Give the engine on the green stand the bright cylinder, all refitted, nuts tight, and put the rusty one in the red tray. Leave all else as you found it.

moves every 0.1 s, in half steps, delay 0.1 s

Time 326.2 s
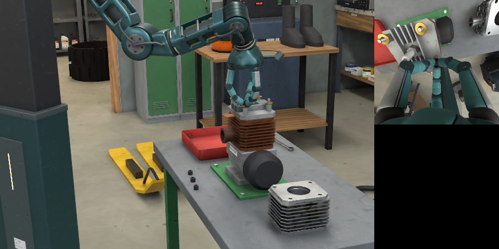C517 R536598626500600500462500408010t500487651i511506652m488507651e466556628

R500500500501566502500t500499499m499500499
R498500501498602501500
R498498501499608498500t500497502i499500501m498501502
R498500501499608498500t500498501i499499499m500500501
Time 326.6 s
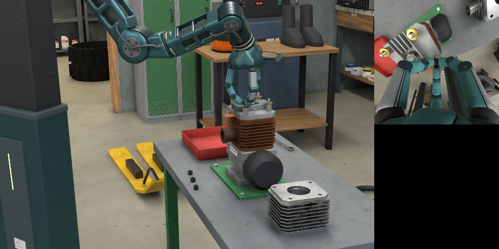C517 R536598626499600500425499434014t500485651i512507652m486508651e463558629

R501500502500602500500t500504499i493496496m506497497
R501500502500564500500t500509495i488493492m512493493
R501500502499516498500t500509495i487492492m512493493
R501498502499458498500t500507497m510494494
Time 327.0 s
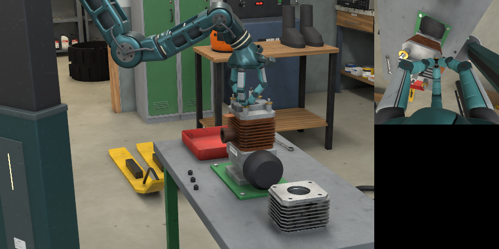C517 R536598626500600501401500486009t500487650i510506651m489507650e457562634

R500498500500412500500t500505498i489494494m508495495
R500498500500394500500t500506497i488493493m510495494
R501498502500390500500t500505498i491495495m507496496
R500498500500390500500t500502499i497498498m503499499
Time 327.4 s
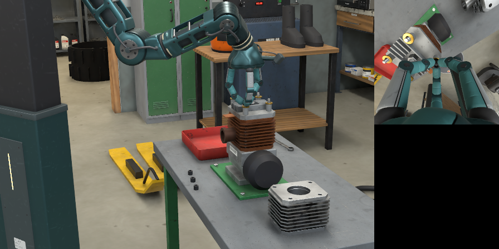C517 R536598626500600500429500430009t500487650i510506651m489506650e461560631

R500498500502406499500t500499500i501500500m499500500
R500498500500484500500
R500500500500566500500
R498500501500602500500
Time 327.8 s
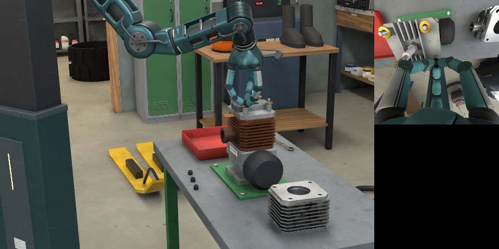C517 R536598626500600500457500410012t500486650i511506651m487508651e468554627

R498500501500608500500t500497502i502501501m497502502
R500500500500608500500t500501500i496498498m503498499
R501500502499600498500t500506498i490494495m509495496
R501500502499564498500t500510495i486492492m513493493
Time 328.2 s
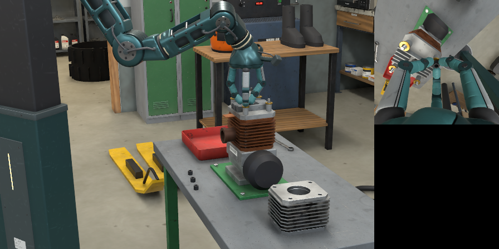C517 R536598625499600501405500468013t500485651i511507651m487508651e459561632

R501498502499516498500t500508496
R501498502498458501500
R501498502498414501500t500506497
R500500500500394500500
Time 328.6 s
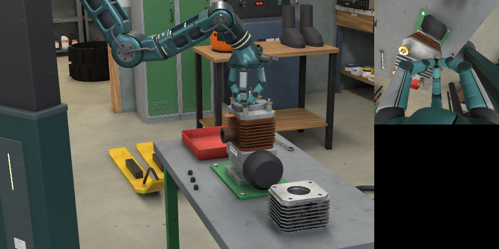C517 R536598626499600500407499464009t500487650i510506651m489507650e458562633

R500498500502390499500t500505498i491495495m508496496
R500498500502390499500t500502499i497498498m503499498
R500498500502406499500t500499500i501500500m499500500
R500500500500484500500
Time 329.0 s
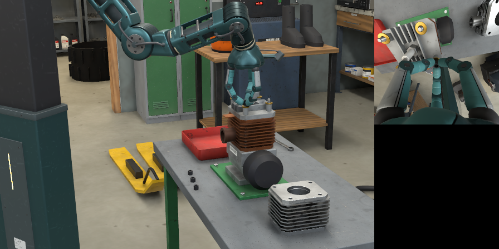C517 R536598626500600500462500407011t500486651i511506651m488507651e466556628

R500500500500566500500
R498498501500602500500
R498498501500608500500t500497502i500500502m497502502
R500500500500610500500t500498501i500500501m499500501
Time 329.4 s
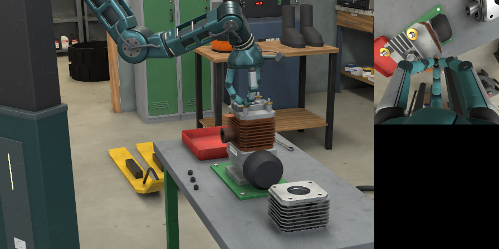C517 R536598626500600500425500433013t500485651i512507651m487508651e463558629

R501502502500602500500t500504499i494497497m506497498
R501500502499562498500t500509495i488493492m512493493
R501500502499514498500t500511495i486492491m514492492
R501498502500458500500
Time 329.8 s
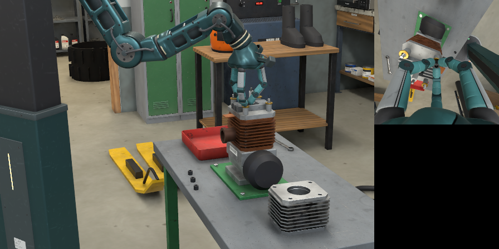C517 R536598626500600500401500486009t500487650i511506651m488507651e457562634

R500498500498414501500t500506498i489493494m510494495
R500498500500394500500t500507497i487493493m512493494
R500498500500390500500t500506497i490495495m509495495
R500498500500390500500t500502499i497498498m503498498
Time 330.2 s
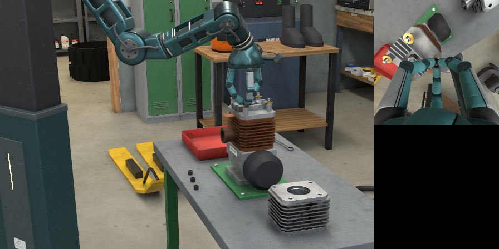C517 R536598626500600500429500430009t500487651i510506651m489507651e461560631

R500498500502406499500t500499500i501500500m500500499
R500500500502484499500t500499500i501501500m499501500
R500500500500566500500t500499500
R498498501500602500500
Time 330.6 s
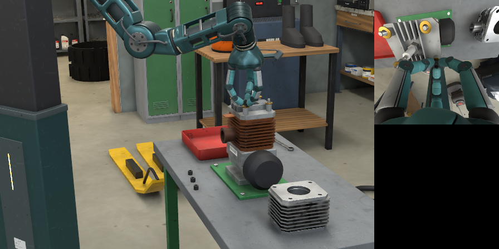C517 R536598626500600500457500410012t500486651i512507651m487508651e468555627

R498498501500610500500t500497501i499500501m498501501
R500500500500608500500i501501501
R501502502500600500500t500503499i495497497m504498498
R501500502499562498500t500508497i490494494m511494495
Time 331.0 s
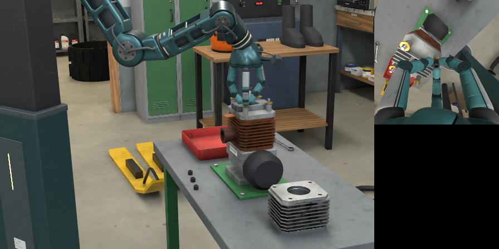C517 R536598625500600500405500469015t500483652i512507652m485508652e459561632

R501500502499522498500t500511495i486492492m514492492
Rm512493493
Rt500506497i489494493m510494494
R501498502500492500500i488493493m511493494
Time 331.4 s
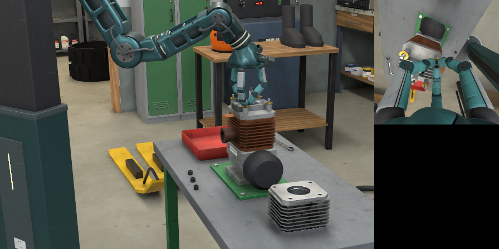C517 R536598626500600500401500487008t500488650i510506651m488507651e457562635

R500498500500454500500t500507497
R500498500501414502500
R500498500500394500500
R500498500500390500500t500505497i491495494m509495495
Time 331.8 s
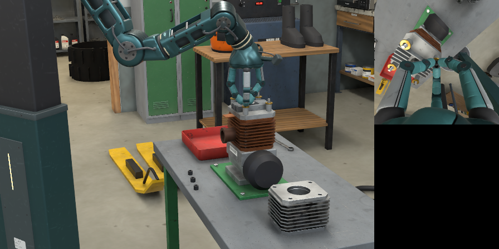C517 R536598626500600500416500446008t500488651i510506651m489507651e459561632

R500498500500392500500t500502499i497498498m503498498
R500498500502406499500t500499500i501500500m499500500
R500498500502484499500t500499500
R499500498500566500500t500499500i501501500m499500500
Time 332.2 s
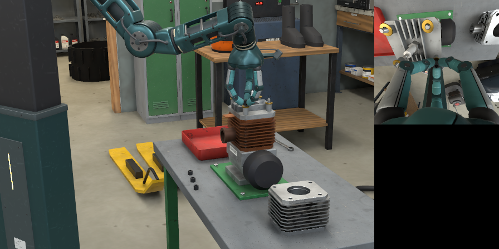C517 R536597626500600500470500405011t500487651i512507651m487507651e468554627

R497500499500602500500t500499500
R498500501500608500500t500497501i500500501m498501501
R501500502500608500500i498499501
R501500502500602500500t500498501i497498501
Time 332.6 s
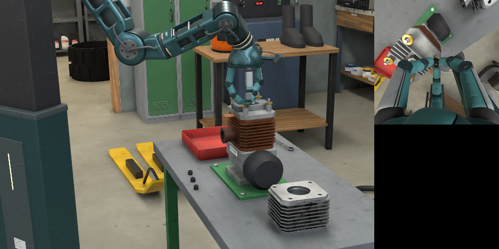C517 R536598626500600500413500450015t500484652i512507652m486508652e461560631

R501500502500562500500i496498500
R501500502499514498500t500503499i495497497m505497498
R498500501500458500500t500508496i490494493m510494495
R498500501500414500500t500511495i486492490m514492492
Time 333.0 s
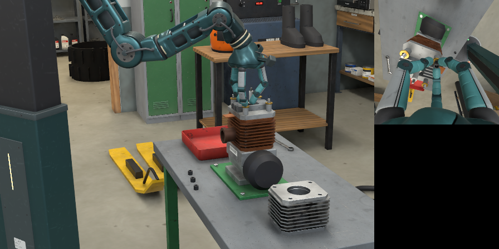C517 R536598626500600500402500480012t500484652i511506653m487507651e457562634

R501500502500394500500
R501498502500390500500t500505497i490494494m508495495
R500498500500392500500t500501500i497498499m503498499
R500498500502406499500t500499500i501500500m499500500
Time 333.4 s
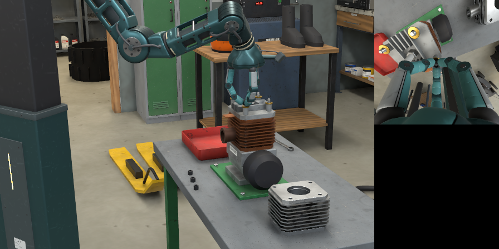C517 R536598626500600500445500417009t500487650i510506652m489507651e463558629

R500498500502482499500t500498500i501501500m499501500
R500500500500566500500
R498500501498604501500
R498498501500608500500t500499502i499499501m497501502
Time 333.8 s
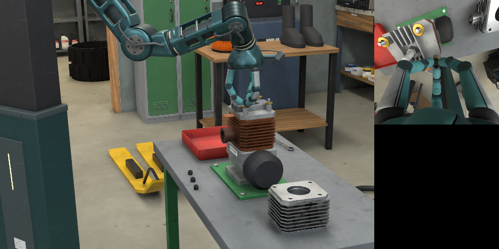C517 R536598625500600500440500420013t500485651i511507652m487508651e465556628

R501500502500608500500t500501502i501500501
R501500502500600500500t500499500i497498498m501499499
R501500502499564498500t500504497i491495494m508495495
R501500502499516498500t500508495i486492491m513492492
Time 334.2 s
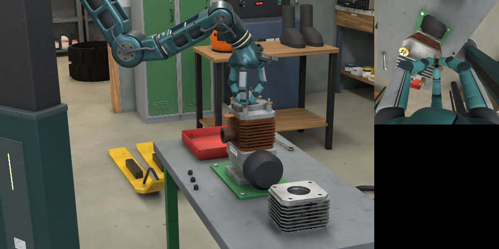C517 R536597626500600501402500482013t500484652i511507652m486508651e458562634

R500500500500458500500i486492491m512493493
R500498500500412500500i487492492m511494494
R501498502500392500500t500504498i489493493m509495495
R501498502500390500500i491495495m507496496
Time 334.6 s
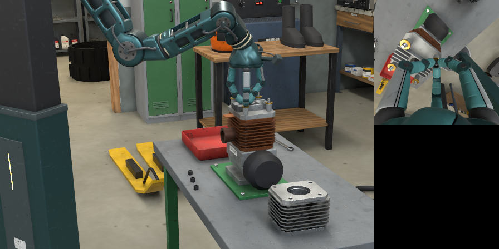C517 R536598626500600500416500446009t500487650i510506651m489506650e459561632

R500498500502392499500t500501500i497498499m503499499
R500498500502406499500t500499500i501500500m499500500
R500498500500482500500
R500500500500566500500
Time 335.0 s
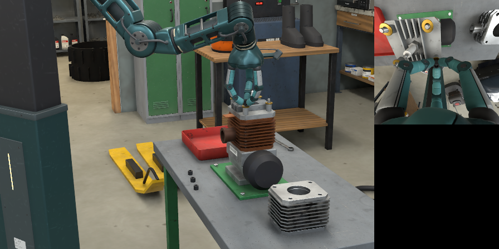C517 R536597626500600500470500405012t500486650i511507652m487507651e468554627

R498500501500604500500
R498500501500610500500t500495503i502501501m497502502
R498500501500608500500t500499501i496498498m502499500
R501500502499600498500t500505498i490494495m508495496
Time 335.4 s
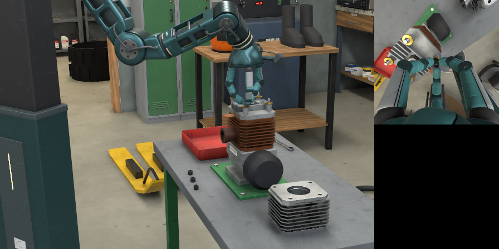C517 R536597626499600500413500451015t500483652i512507652m486508651e461560631

R503500501499562498500t500510495i486492492m513492493
R501498502499514498500
R501498502500458500500
R501500502500414500500
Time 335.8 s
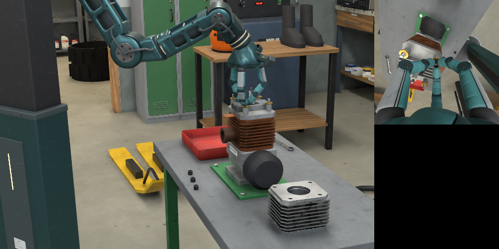C517 R536598626500600500402500480009t500487650i510506651m489507650e457562634

R501498502500394500500
R501498502500390500500t500504498i490495494m508496495
R500500500500390500500t500501499i497498498m503499498
R500498500502406499500t500499500i501500500m499500500
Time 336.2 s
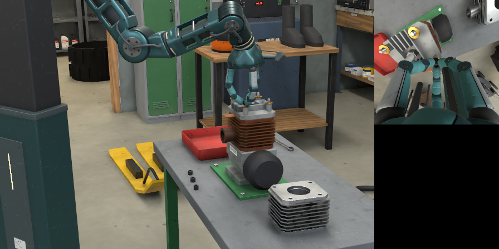C517 R536598626500600500445500417009t500487650i510506651m488507650e463558629

R500498500502484499500
R500500500500566500500
R498500501498602501500
R498498501500608500500t500495502i500500501m497502501
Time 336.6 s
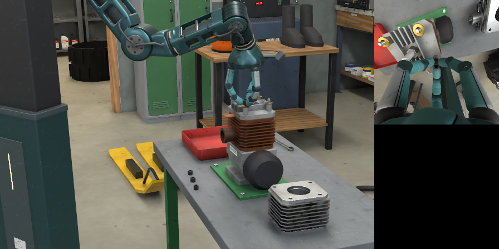C517 R536598625500600500440500420012t500485650i511506651m487508651e465556628

R498500501500608500500t500497502i499500500m500500501
R501500502500602500500t500503499i493496496m506497497
R501498502499562498500t500509496i488493493m512493494
R501498502499516498500t500510495i487492492m512493493
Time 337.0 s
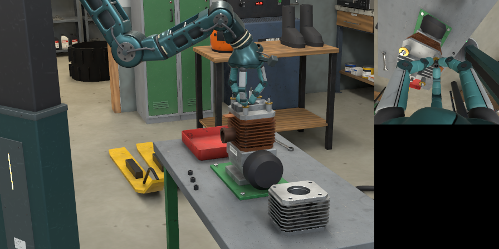C517 R536597626500600501402500483012t500485651i511506651m488507651e458562634

R501498502499470498500t500507497m512493494
R501496502500436500500t500505498i489493494m510494495
R501496502500420500500t500504499i490494495m508495496
R503498501500418500500t500503499i491495495m507496496
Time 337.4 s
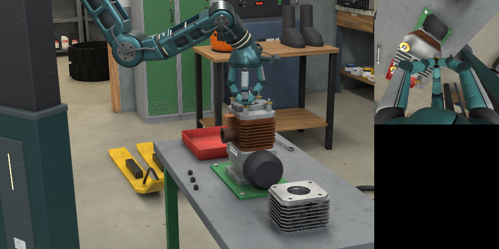C517 R536597626500600500410500456009t500487650i510506651m489506651e458561633

R500498500500418500500t500505498i489494494m509495495
R500498500500422500500t500506497i488493492m511494493
R501496502500438500500i487493492m512494493
R501492502502458499500
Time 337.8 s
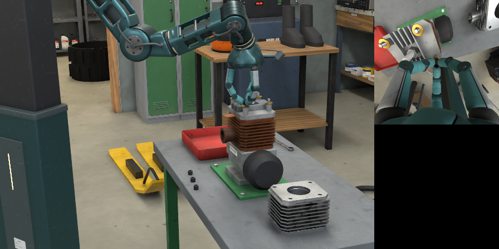C517 R536597626500600500450500413009t500487650i510506651m489507651e465557628

R500492500500478500500
R499494498t500504498i490494494m509495495
Rt500503499i492496496m507496497
Rm507496496
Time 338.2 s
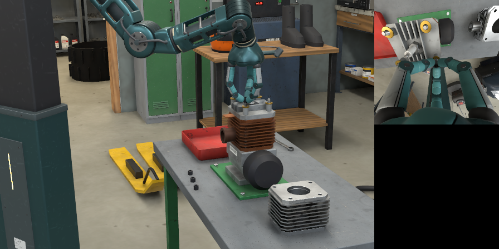C517 R536596626500600500464500407009t500487650i510506651m489507651e468554627

R500500500
hold
R498498501
R497486499
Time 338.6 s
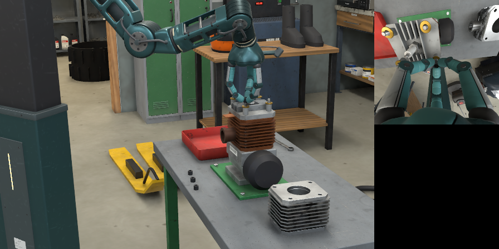C517 R536596626500600500463500407009t500486651i510506651m489507651e468554627

R494476497502500499500t500504498
R475488482506504494500
R457512467509506492500
R450548462511510491500i491495495m508496496
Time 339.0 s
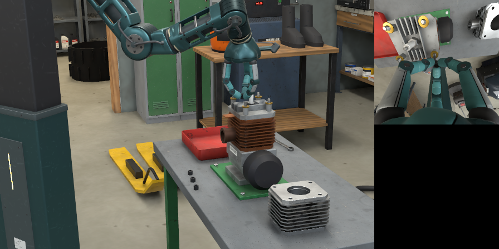C517 R532593623503600503462504408009t500486651i510506651m489507651e466556626

R454578465509512492500i492496495m507496496
R461594469507514496500
R469598474504516500500
R472602479502518503500i491495496m508496496
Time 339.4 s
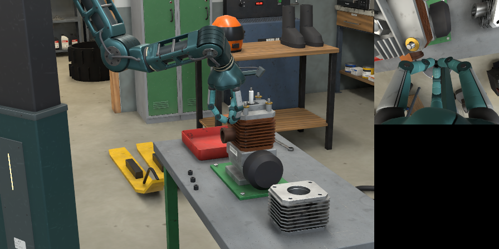C517 R523610616508599509453512412009t500487651i510506651m488507651e453563624

R472602484499520505500t500505497i490494494m509495495
R470602488497522506500t500506496i488494493m511494494
R467602491494522506500t500507496
R465600495492522507500m511494493
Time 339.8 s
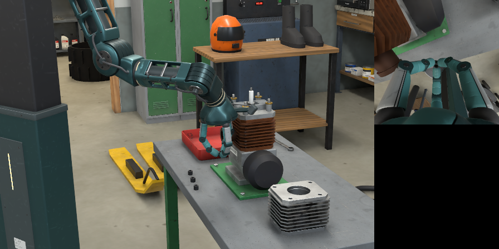C517 R517633612505600507440509421009t500487650i510506651m489507651e447566625

R466596497491524508500t500506497m511494493
R471580498491520505500
R479564500495516503500m511494494
R490546499
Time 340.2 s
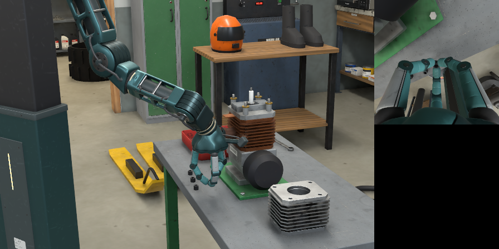C517 R510653612500600501428501431008t500487650i510506651m489506650e444567627

R497532499498502501500t500505498i491495495m508495496
R500518500t500502499i497498498m503498498
Rt500499500i501500500m500500499
Rt500499500i501501500m499501500
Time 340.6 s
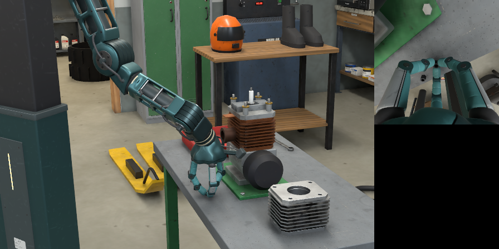C517 R509659611500600500426500433010t500486650i510506651m488507651e447566626

R498500501t500498500i501501500m499501500
Rt500498500i502501500m498501500
Rt500498500
Rt500498500i505503500m498501500
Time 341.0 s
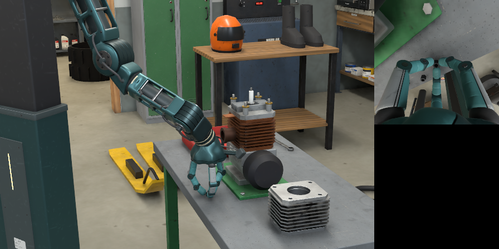C517 R509659611500600500426500433014t500484650i512507651m486508651e447566626

Rt500497501m497502501
Rt500497502i504502501
Rt500497502m497502502
Ri502501501m498501501
hold
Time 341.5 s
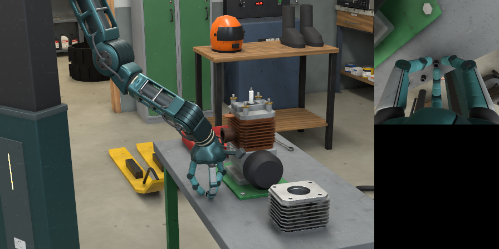C517 R509659611500600500426500433024t500480652i517510652m483510652e447566626

R500496500
R500482500
R500468500
R500460500
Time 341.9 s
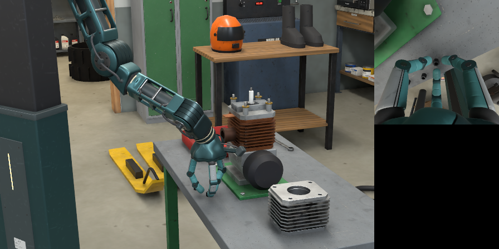C517 R509656611500600500426500433025t500479652i518510652m482510652e446566627

R498464501
R500478500
hold
hold
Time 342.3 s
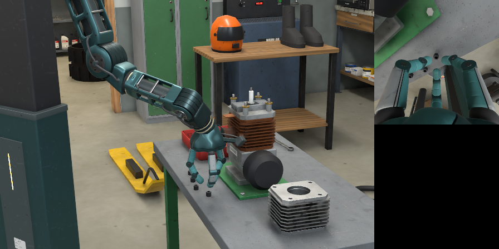C517 R509650611500600500426500433025t500479652i518510652m482510652e442568629

hold
Rt500499500m499500500
Rt500490503i508505503m492505503
Rt500470506i526515506m474515506
Rt500455503i543525503m457525503
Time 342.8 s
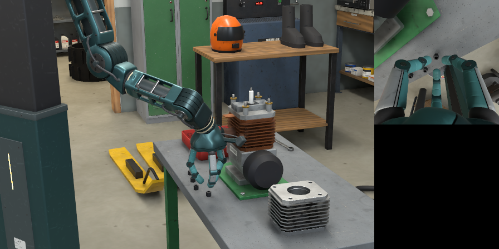C517 R509650611500600500426500433030t500476653i520512653m480512653e442568628

Rt500451497i544526497m456526497
Rt500465494i530518494m470518494
hold
hold
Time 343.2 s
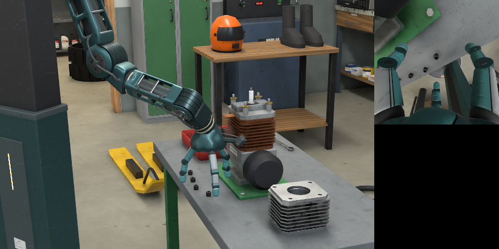C517 R509650611500600500426500433140t500421654i568539655m432539655e442568628

hold
Rt500501500
R497498499t500507501i498499500m502499500
R486490504501500502500t500514500i493496500m507496500
